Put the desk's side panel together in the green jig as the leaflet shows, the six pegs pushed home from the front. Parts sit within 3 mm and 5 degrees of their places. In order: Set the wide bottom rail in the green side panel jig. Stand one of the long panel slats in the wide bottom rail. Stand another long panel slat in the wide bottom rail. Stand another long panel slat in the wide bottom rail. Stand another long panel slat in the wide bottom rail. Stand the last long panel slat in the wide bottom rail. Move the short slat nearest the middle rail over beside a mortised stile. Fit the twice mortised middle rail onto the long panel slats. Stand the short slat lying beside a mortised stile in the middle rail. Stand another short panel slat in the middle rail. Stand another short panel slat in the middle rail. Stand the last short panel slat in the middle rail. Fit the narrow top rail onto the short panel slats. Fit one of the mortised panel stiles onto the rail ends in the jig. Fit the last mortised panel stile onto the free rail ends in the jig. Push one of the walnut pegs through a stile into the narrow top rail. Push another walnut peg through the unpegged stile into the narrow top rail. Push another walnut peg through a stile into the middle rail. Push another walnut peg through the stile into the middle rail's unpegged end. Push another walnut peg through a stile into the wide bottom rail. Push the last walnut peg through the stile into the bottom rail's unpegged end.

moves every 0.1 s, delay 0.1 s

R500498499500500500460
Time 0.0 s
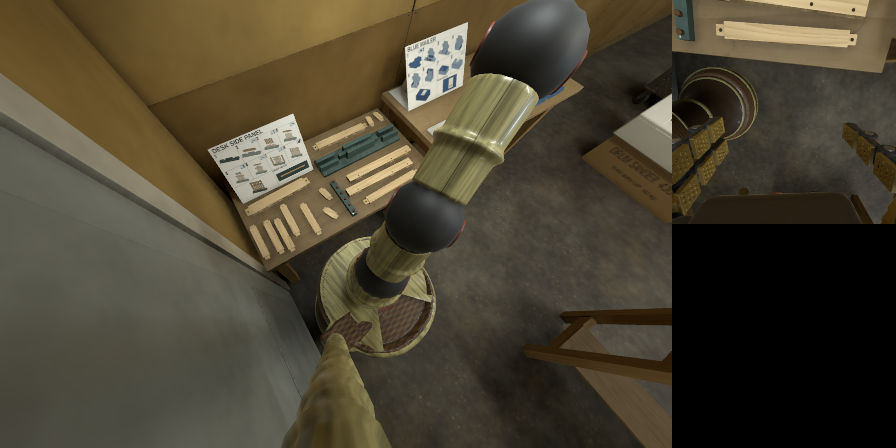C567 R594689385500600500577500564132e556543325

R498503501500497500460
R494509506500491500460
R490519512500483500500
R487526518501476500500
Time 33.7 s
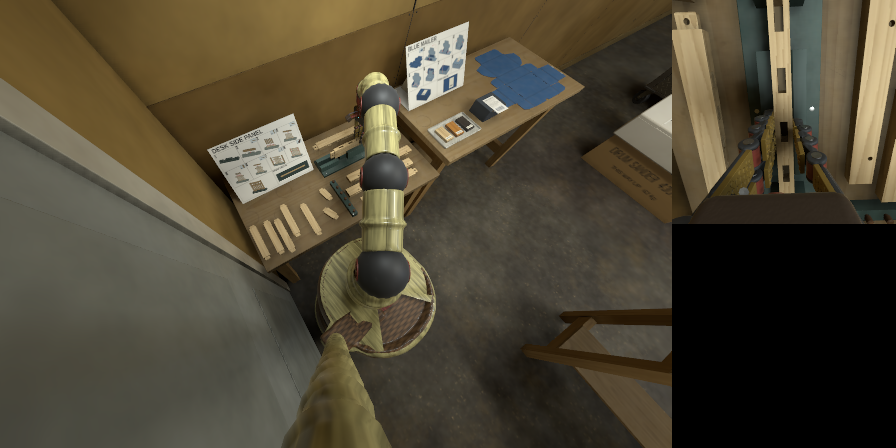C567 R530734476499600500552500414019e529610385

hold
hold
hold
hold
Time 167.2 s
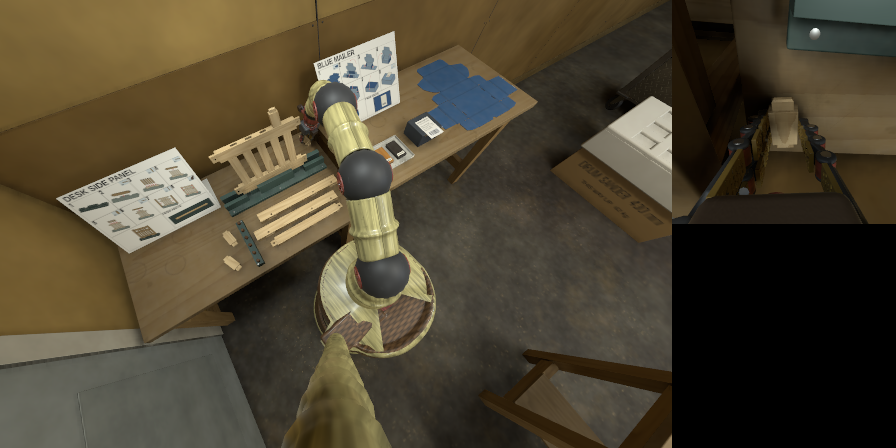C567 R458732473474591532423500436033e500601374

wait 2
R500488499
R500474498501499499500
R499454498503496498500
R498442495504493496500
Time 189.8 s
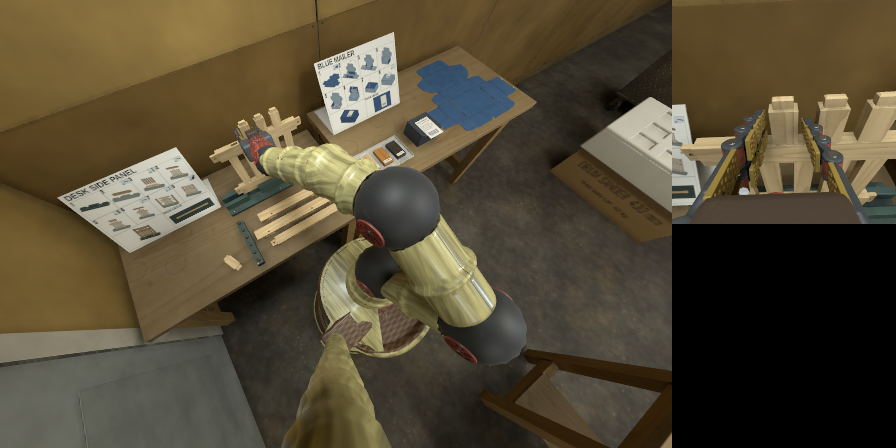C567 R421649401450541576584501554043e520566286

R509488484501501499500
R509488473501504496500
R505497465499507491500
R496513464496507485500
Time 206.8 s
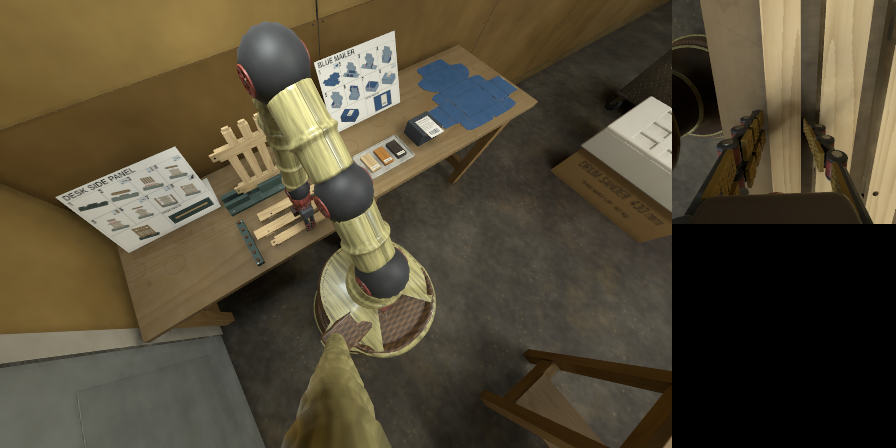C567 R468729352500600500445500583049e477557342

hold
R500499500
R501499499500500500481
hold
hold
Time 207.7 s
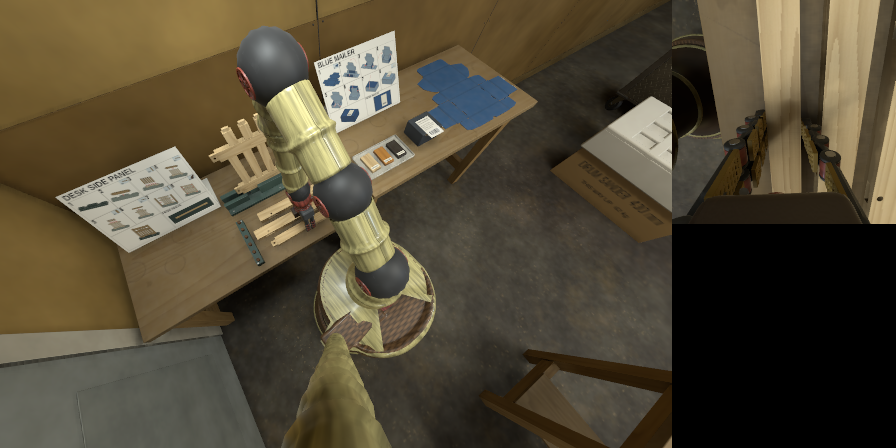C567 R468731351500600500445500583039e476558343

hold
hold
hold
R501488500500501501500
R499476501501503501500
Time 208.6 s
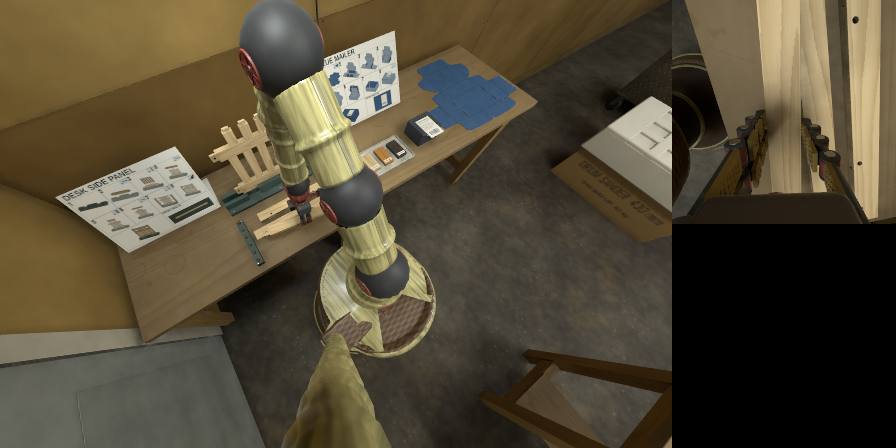C567 R465715353494600507461491592039e483546333

R488476507505519509500
R489477507505518509500
R490477505504516510500
R491478504503514510500
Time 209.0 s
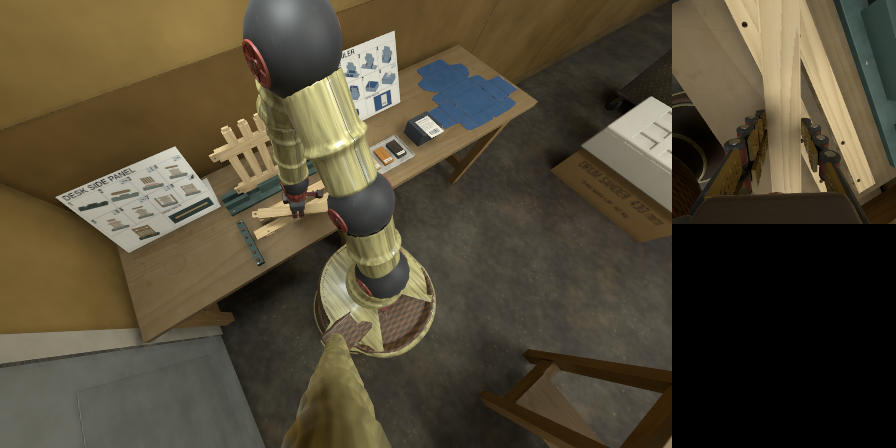C567 R460706356486597518488481597039e489538323

R491479504503514509500
R491479505503515510500
R490477505502516511500
R489474506502517513500
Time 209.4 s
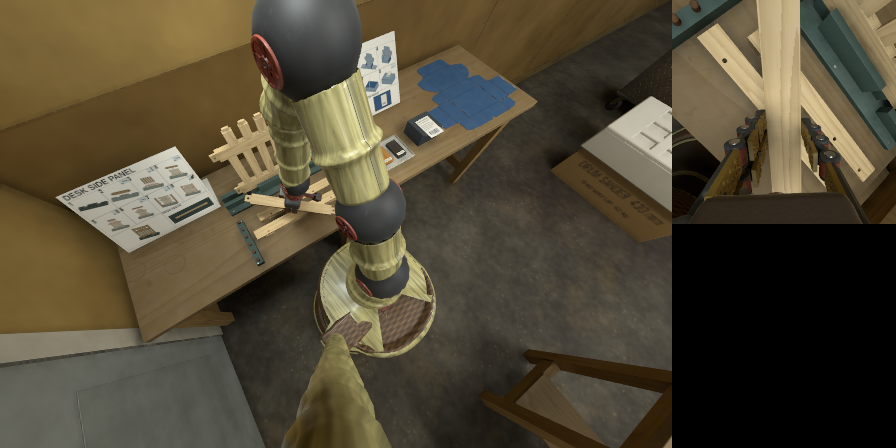C567 R455698358477594526513476596039e493534316

R488473507502517513500
R488473506502518515500
R487471507501518516500
R486470507501518517500
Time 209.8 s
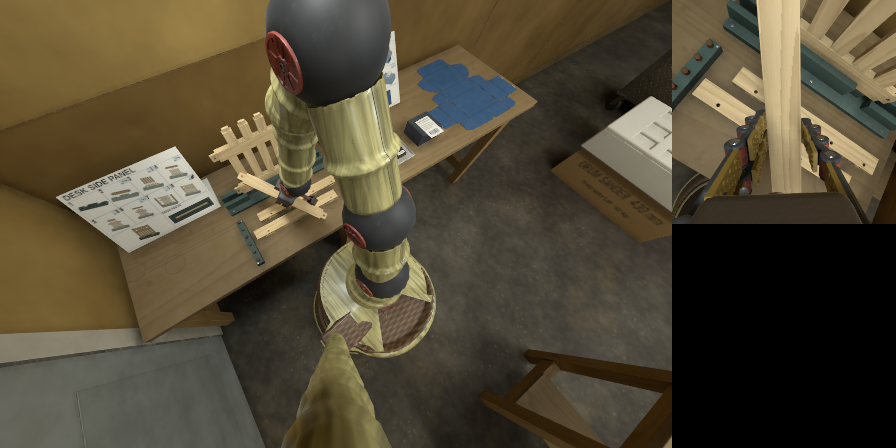C567 R450687361467587536541480589039e499530309

R486469507500519518500
R486469507500519520500
R486467508499519521500
R486467508498519523500
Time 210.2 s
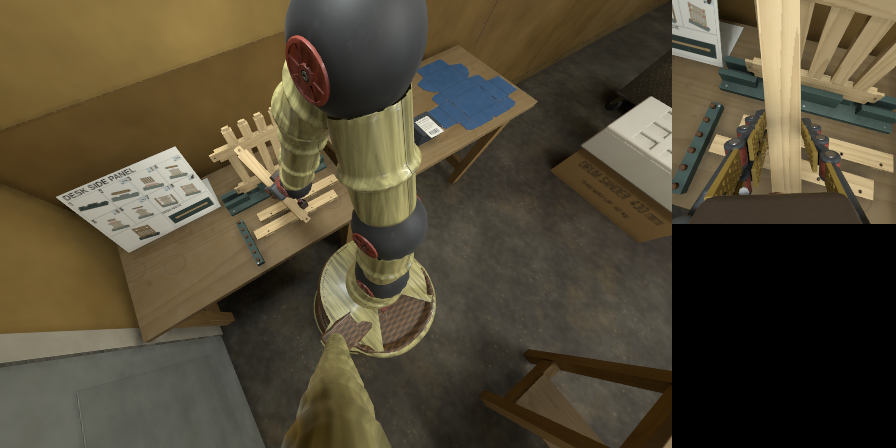C567 R443675364456577546568494574039e504527302

R486466509497519524500
R487466510497519525500
R488466512496518525500
R491472511497515523500
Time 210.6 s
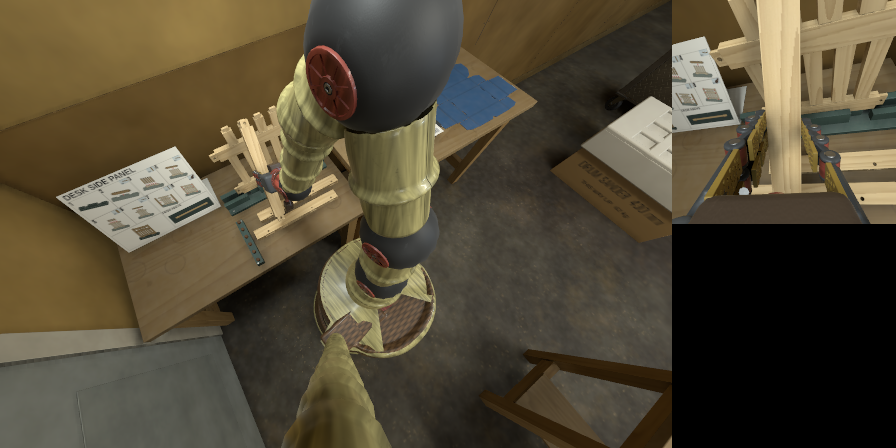C567 R437662368446562557582524551039e508525297

R495477511497512519500
R497480510498511517500
R497479512498511518500
R498478515497512520500
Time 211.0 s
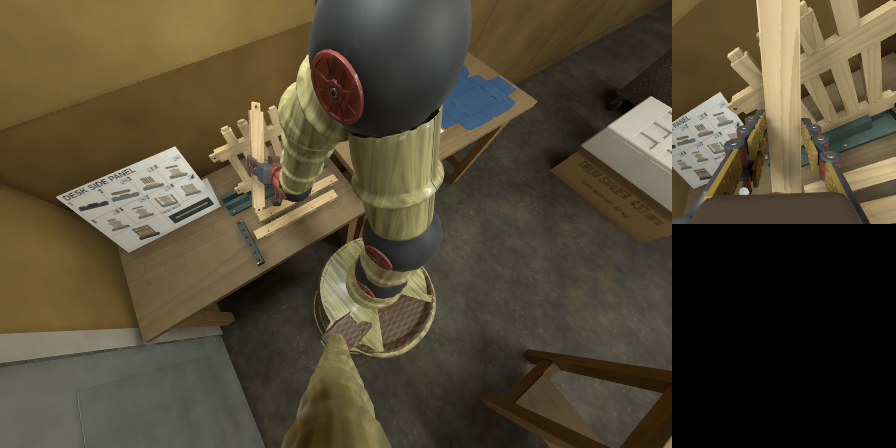C567 R435653372442551564581546536039e509525296

R499476519496513523500
R498473525496514526500
R497469531496515530500
R495467537496515533500
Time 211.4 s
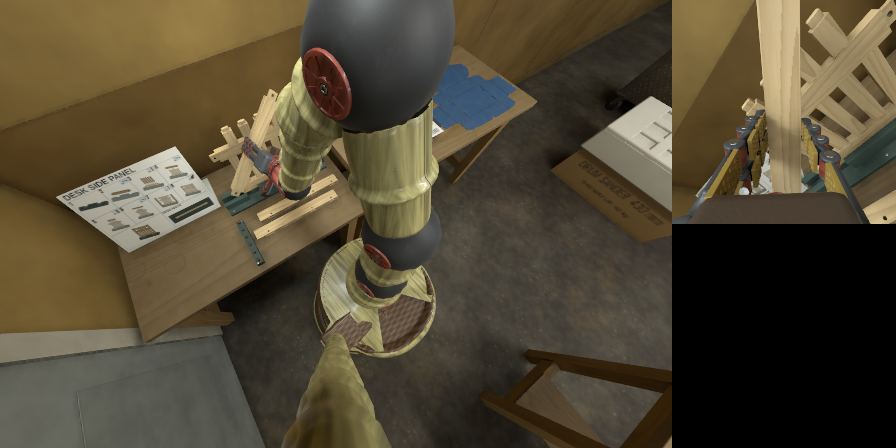C567 R433643382442533574564575517039e507526298

R494466540496513534500
R494469539496510532500
R495471537497507530500
R496484530498504525500
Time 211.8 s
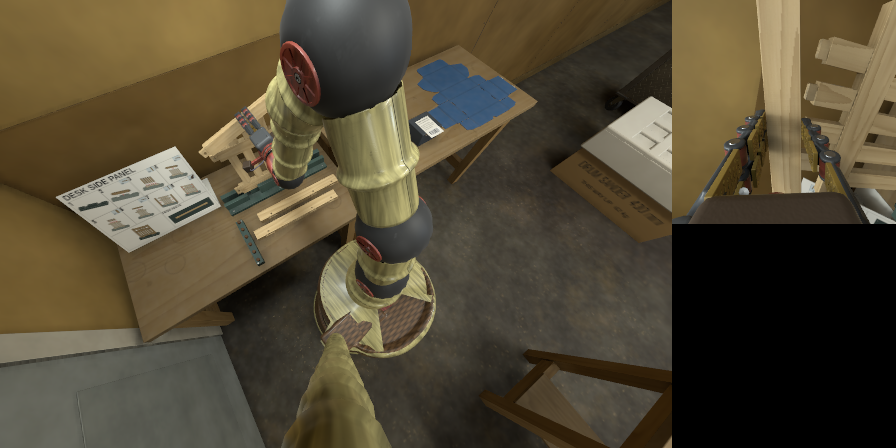C567 R430630398445512582524597502039e503529305

R497499522498502519500
R499510513499501512500
R500510505
R502507500
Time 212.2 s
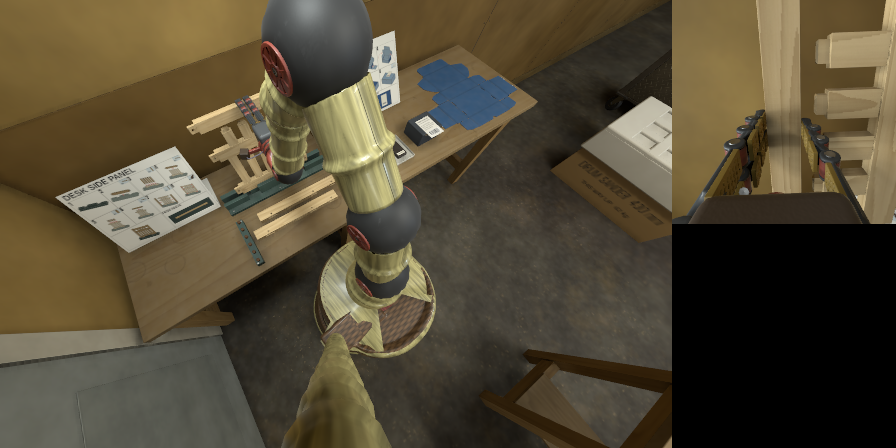C567 R428631406446501584500600499039e496534314

Re508514490
Re510513488
R501498500
hold
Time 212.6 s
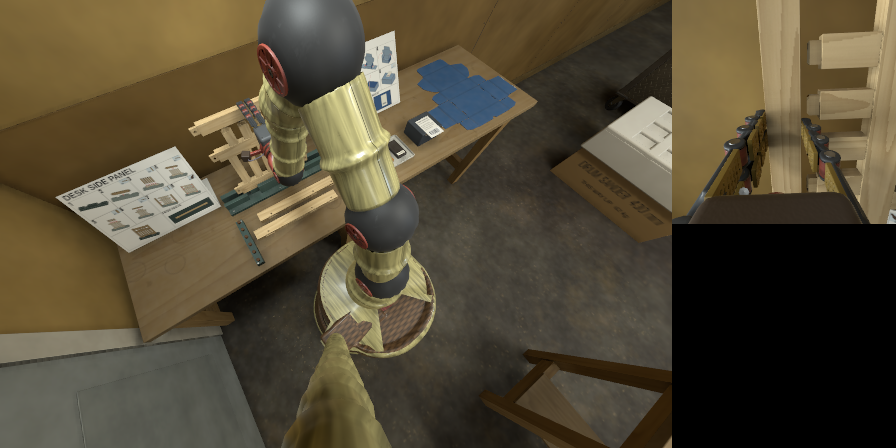C567 R428632406446500584500600500039e494536316

hold
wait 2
R501500500
R500502500501500501500
R500503501
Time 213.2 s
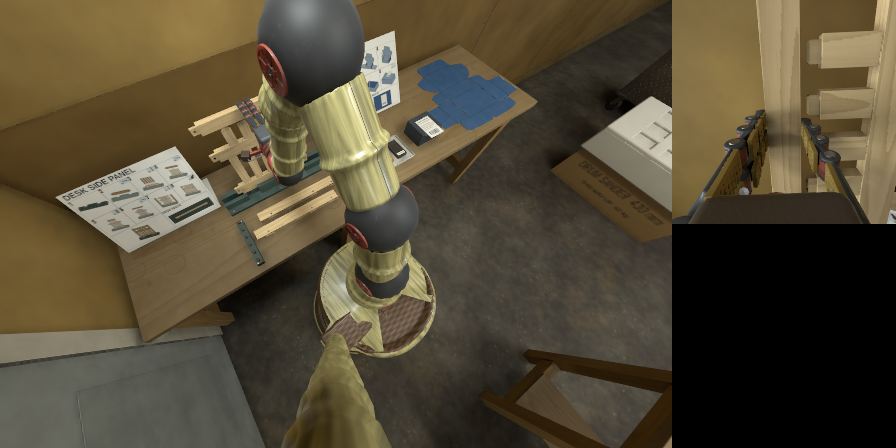C567 R428632406446501584500600500039e494536316

R501503501
R502502500
R502503499
R501503499
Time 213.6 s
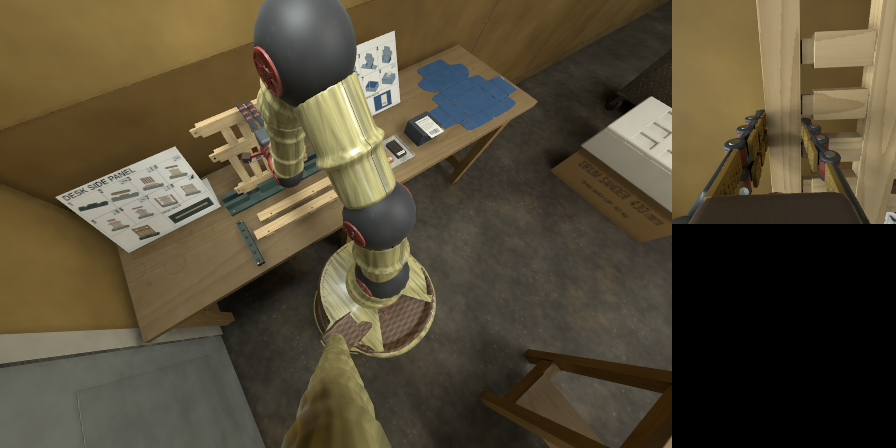C567 R428634406446500584500600500039e492538318

R501504500
R501504500
R502504500
R502503500
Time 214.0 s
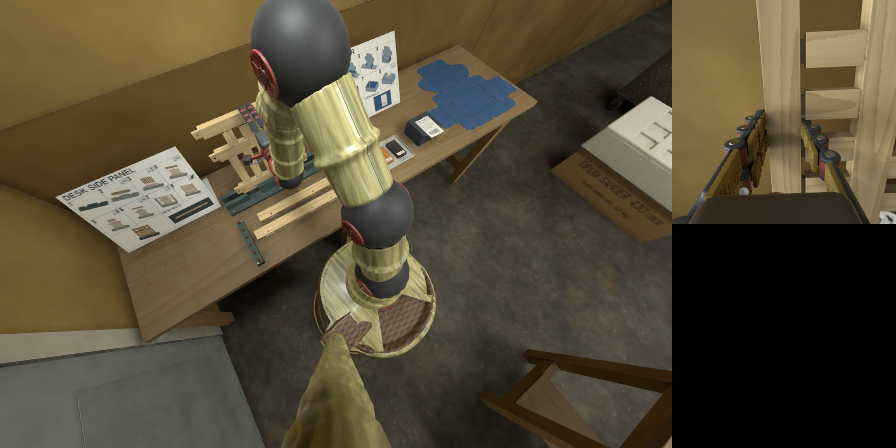C567 R428637406446500584500600500039e491539320

R502502500
R501501500
hold
hold
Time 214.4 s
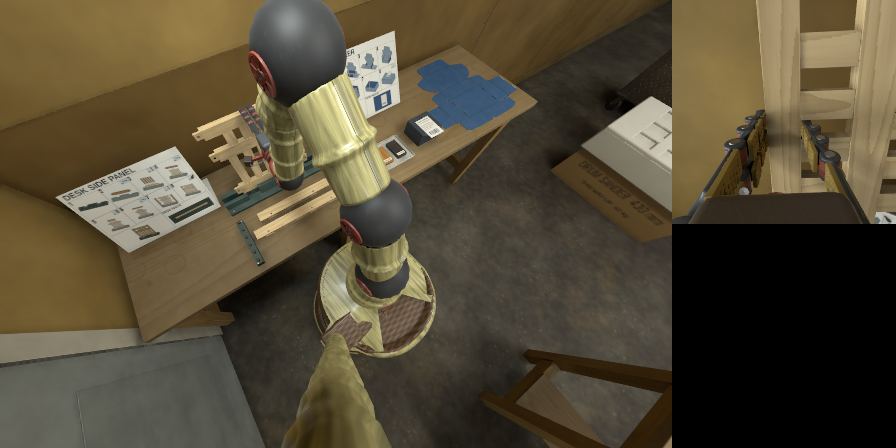C567 R428638406446499584500600501039e490540321

R502499499
hold
hold
R501498500
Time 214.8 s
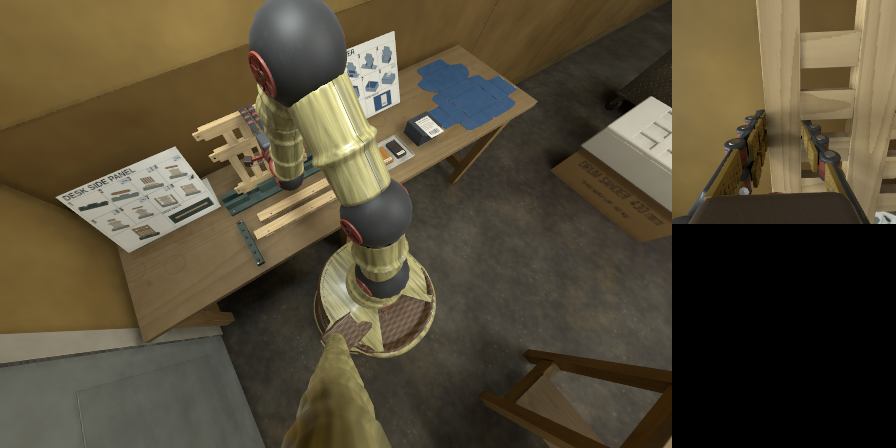C567 R428638406446499584500600501039e490540321

hold
R501499500500500500516
hold
hold
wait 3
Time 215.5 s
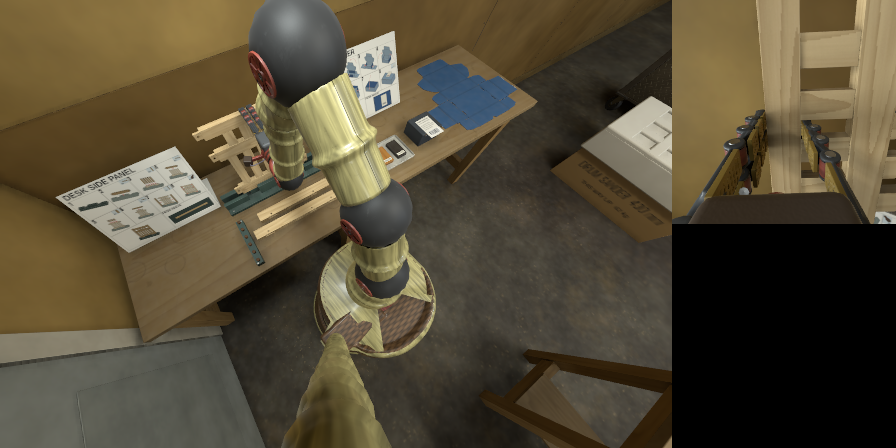C567 R428638406446500584500600500041e490540321

hold
hold
hold
R504498497
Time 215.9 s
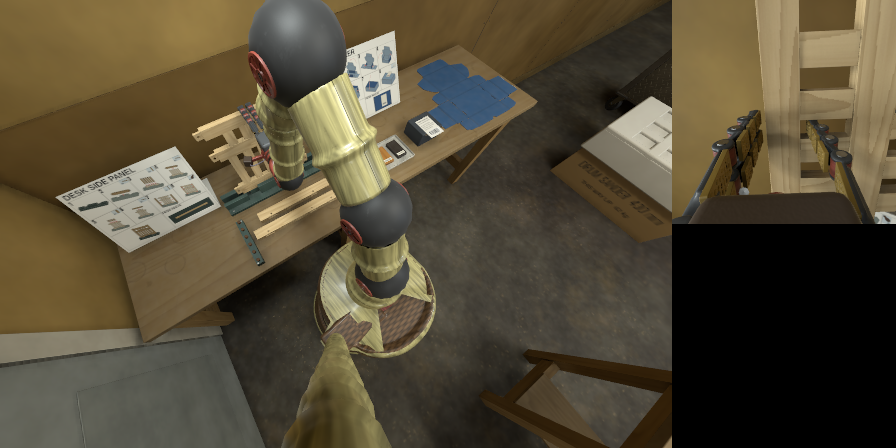C567 R428638406446500584500600500055e490540321

R506498493
R507498490
R508498489
R511499485
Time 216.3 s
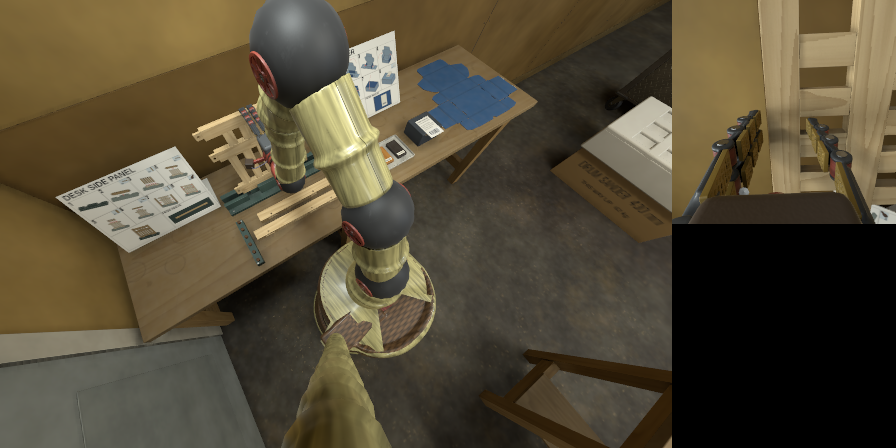C567 R429638403446499584500600501055e490539320

R516499478
R521499470
R524499464500500498500
R522506469500499489500
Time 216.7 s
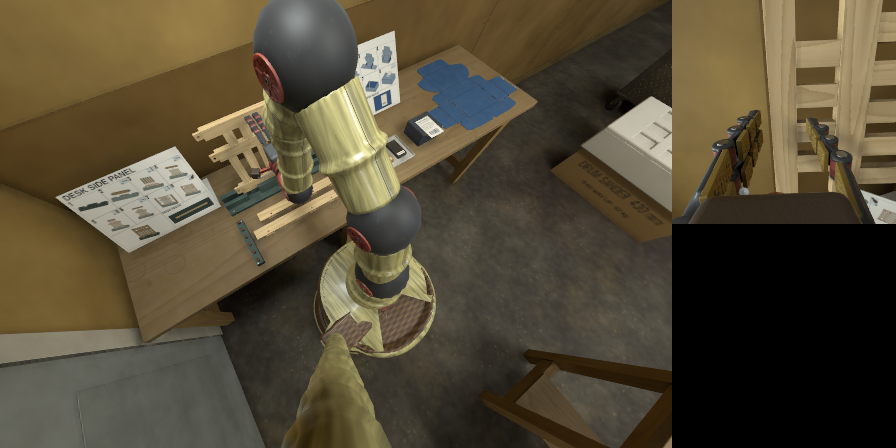C567 R435638395446500584500600500055e493538316

R517514481501499478500
R512521494501497469500
R509524500500495465500
R508524502499493464500
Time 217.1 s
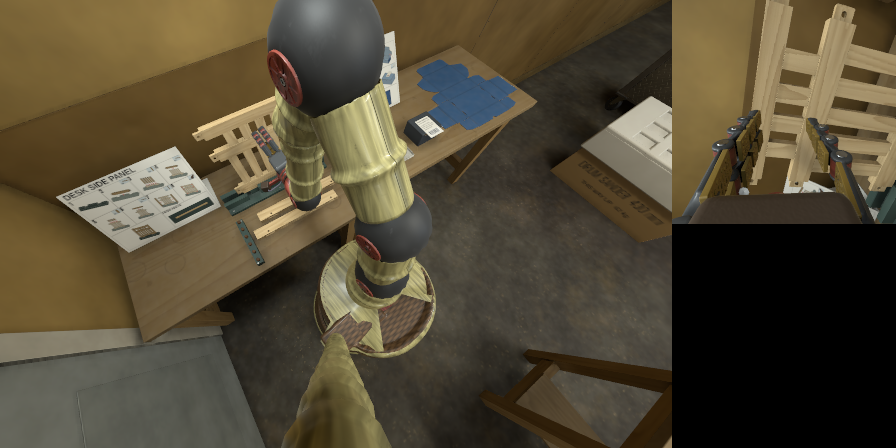C567 R441643387446514583527596502055e498533310

R508524500499490464500
R508523500498488464500
R508523501498486465500
R508524501497483466500
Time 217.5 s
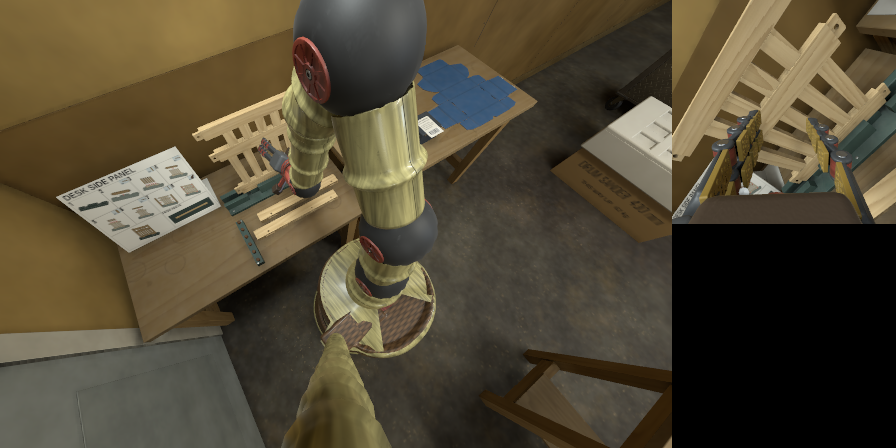C567 R444654387450541576570570508055e505529305

R509525501497481467500
R508523502497480469500
R508524501497479470500
R508523501496477471500
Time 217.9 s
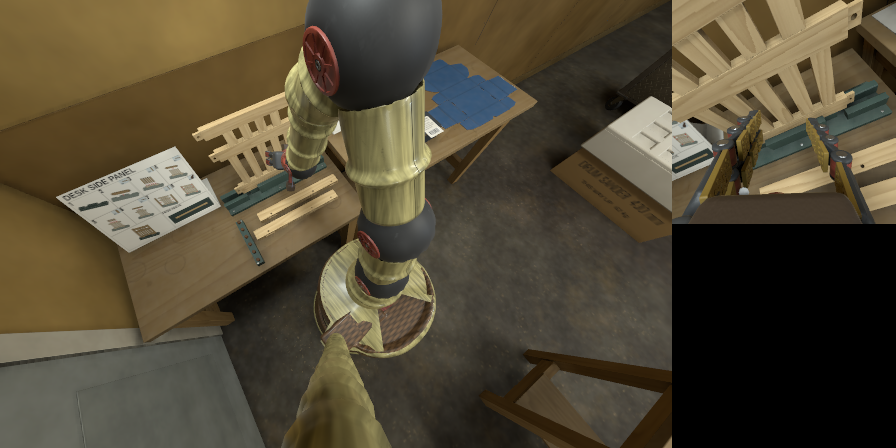C567 R447666388458569560591527532055e507528305

R508524500495475472500
R508523501495474473500
R508524501494473475500
R508523501493472477500
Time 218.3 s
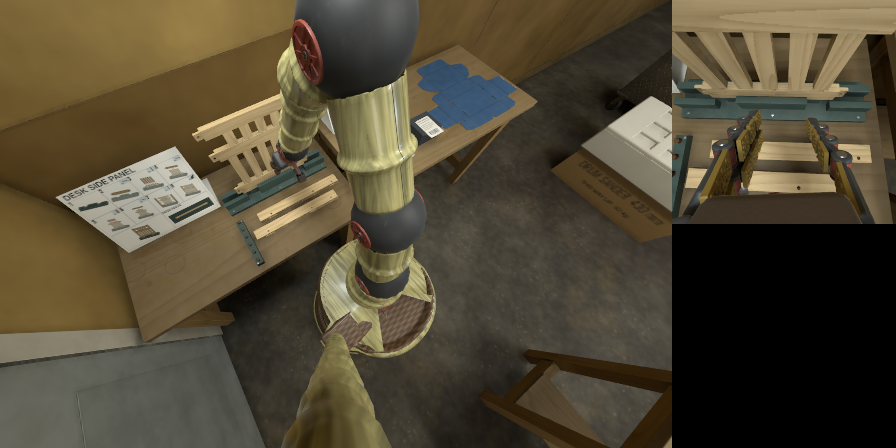C567 R450677388471586541577496563055e505529311

R509523501492471479500
R508523501491470481500
R508524501490469482500
R508523500488469484500
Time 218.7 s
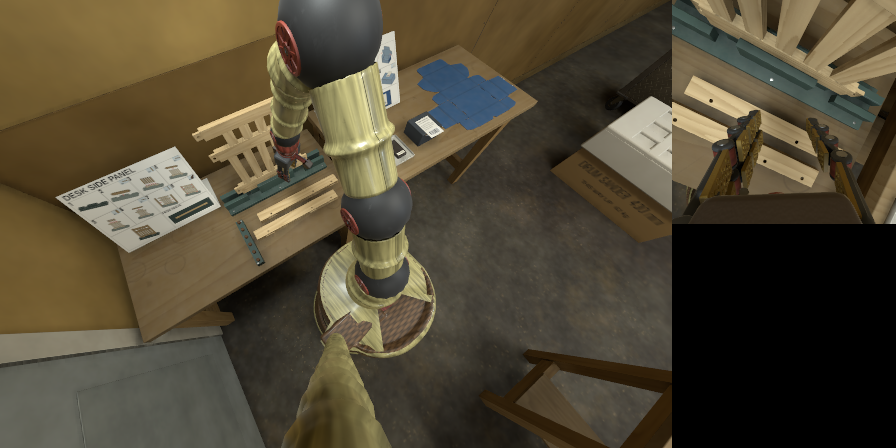C567 R452686388484596523547487587055e499535321

R508523500487468486500
R508523501485469493500
R507523500482471502500
R507521500482475512500
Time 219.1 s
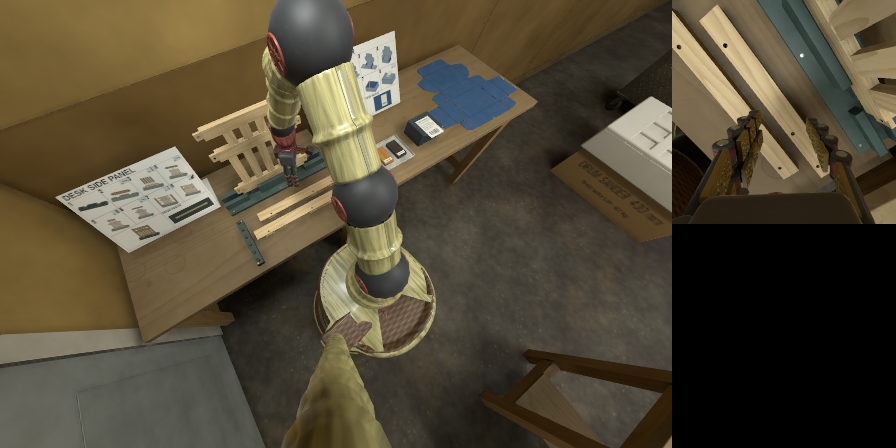C567 R456697388497600496496504600055e493544334

R506521500485480521500
R505520500490483527500
R505519500496485530500
R504519501501486529500
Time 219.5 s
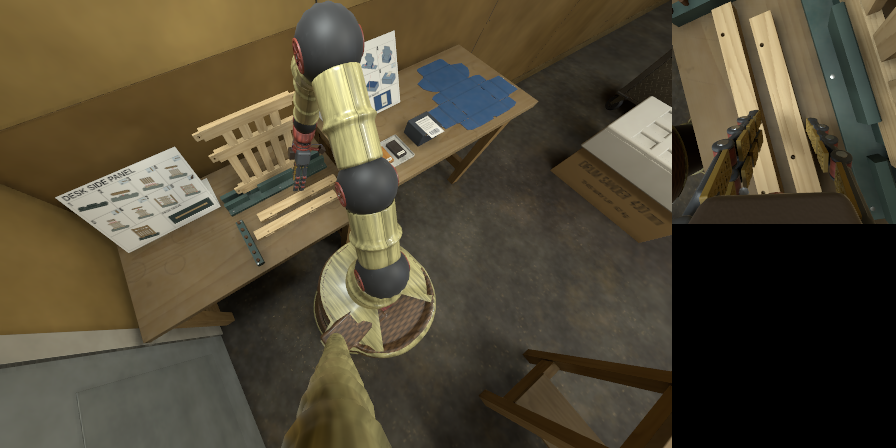C567 R457706388473592473464516592055e497554350

R504520501503487524500
R503520500503490517500
R502518499502494509500
R501513498
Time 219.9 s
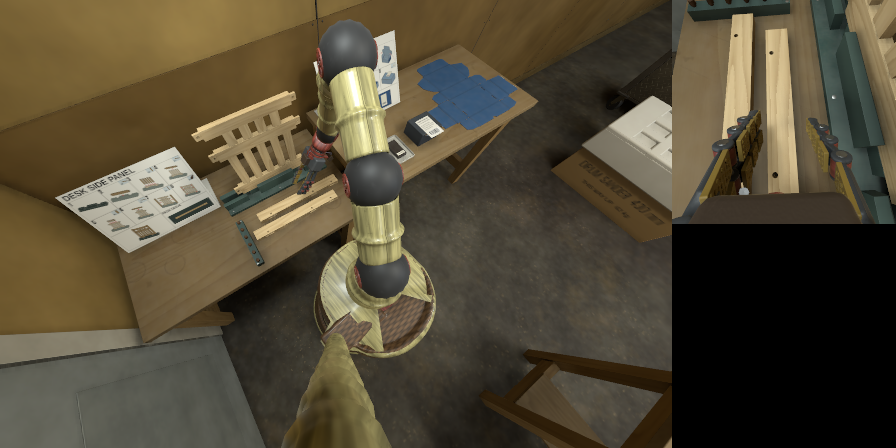C567 R458715389451581468447501585055e505565361

Re499513499
R500500499
hold
R500498499500500500500
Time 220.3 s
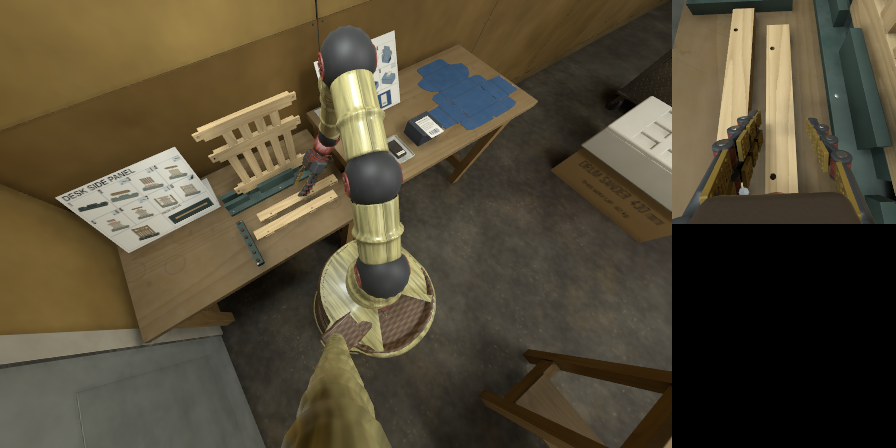C567 R458717389450581468446500584055e506568364

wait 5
R499499498
hold
R499498498
hold
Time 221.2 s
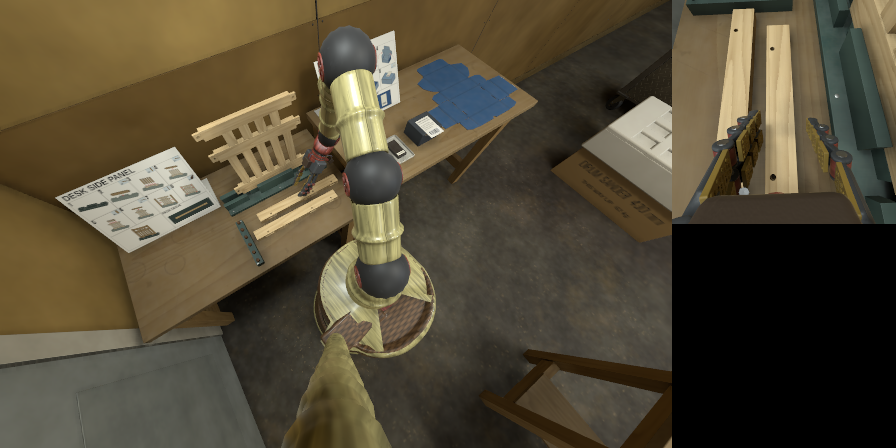C567 R458718389450581468446500584055e505568364

hold
R501507496
R501516494
R501523494
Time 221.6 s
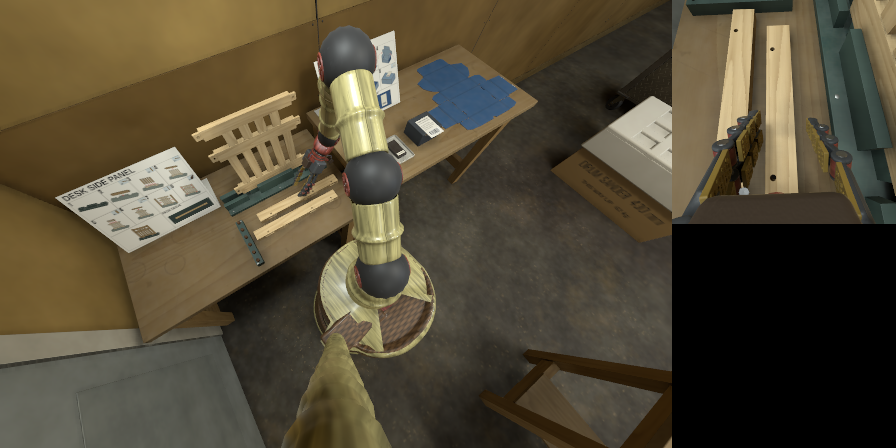C567 R458718388450581468446500584055e505569364

R501523497
R500518498
R500511499
R500504498
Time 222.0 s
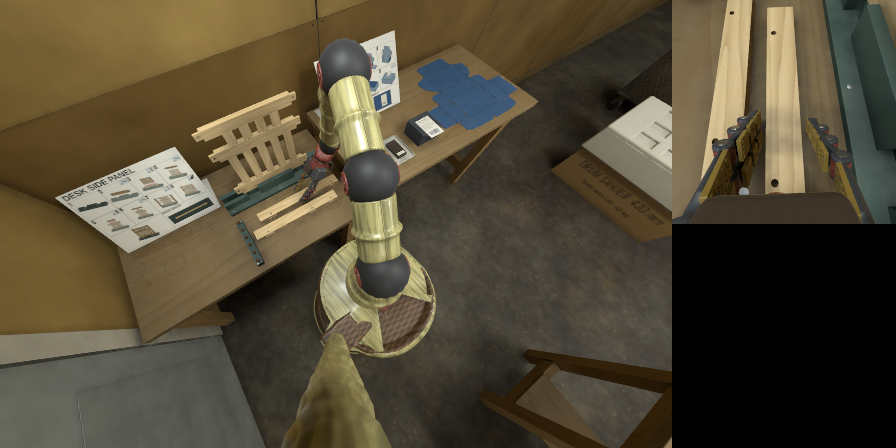C567 R458728387450581468446500584055e504576368

hold
hold
R500499499500500500479
hold
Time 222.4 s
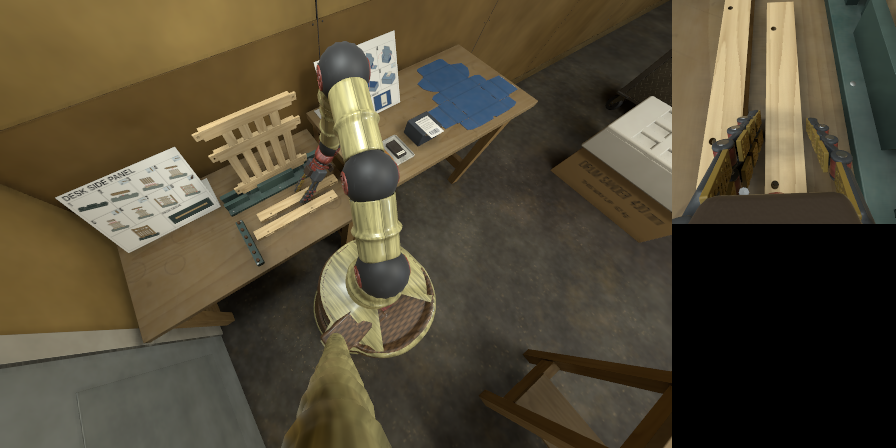C567 R458729387450581468446500584055e504577369

hold
hold
hold
hold
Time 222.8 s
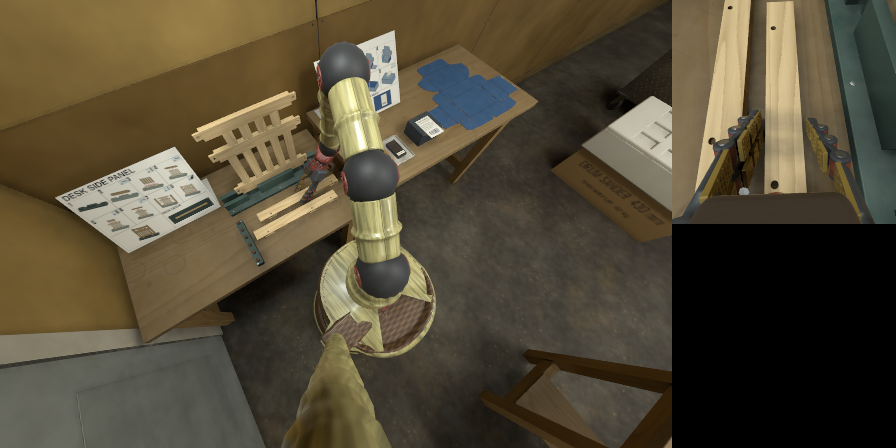C567 R458729387450581468446500584054e504577369

hold
hold
hold
hold
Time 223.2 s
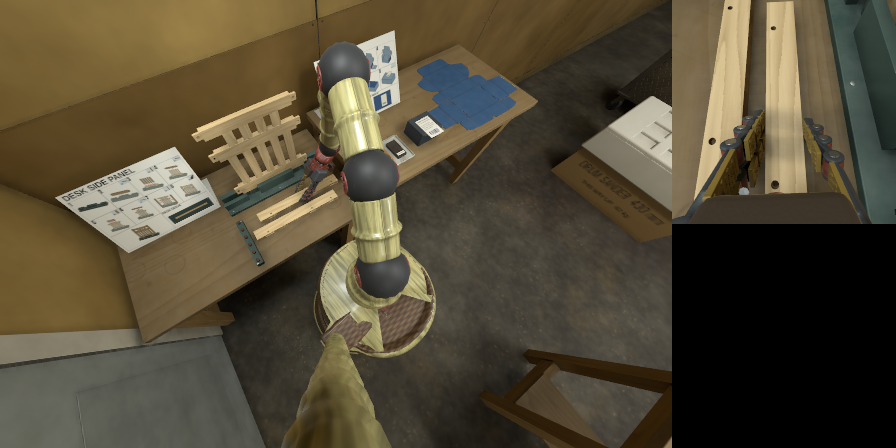C567 R458729387450581468446500584044e504577369

R500488499
R499476498500499499500
R496459494500496497500
R492448488500492494500
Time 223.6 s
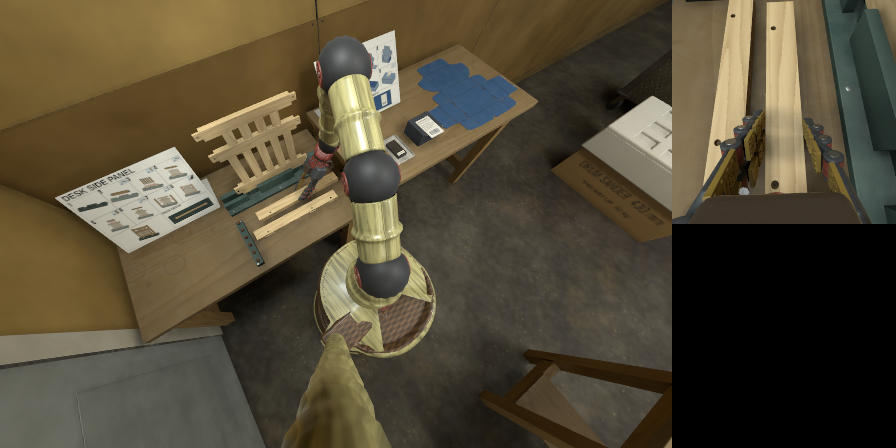C567 R458724386452581468445501584044e504574366

R486441484501486489500
R482440478501480485500
R478441473503476483500
R476443470506474483500
